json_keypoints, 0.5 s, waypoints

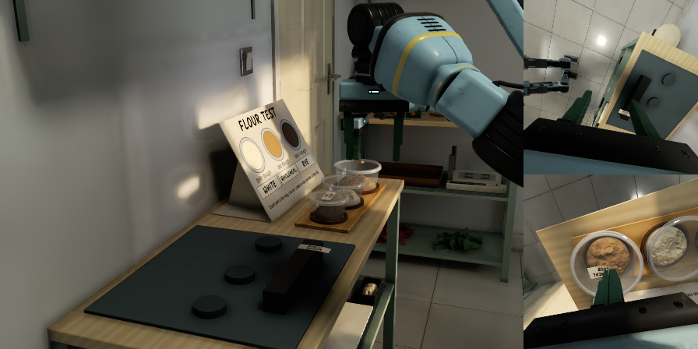R 588 -536 919, -1 0 -100, 20 98 0, 0. L 517 218 1122, 0 0 -100, 100 0 0, 66. Base. Camera 487 1179 1370, 22 -93 -28, -98 -22 -3
{"right": {"points": [590.0, -535.5, 1038.9, 586.3, -545.4, 918.9, 590.4, -525.8, 918.9]}, "left": {"points": [516.7, 217.9, 1242.3, 559.7, 218.5, 1122.3, 473.8, 218.2, 1122.2]}, "base": [0.0, 0.0, 0.000]}

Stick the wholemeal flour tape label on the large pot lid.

{"right": {"points": [590.3, -532.9, 1026.0, 586.9, -542.7, 906.0, 590.9, -523.2, 906.0]}, "left": {"points": [516.7, 217.8, 1242.3, 559.8, 218.4, 1122.4, 473.9, 218.1, 1122.3]}, "base": [0.1, 0.2, 0.000]}
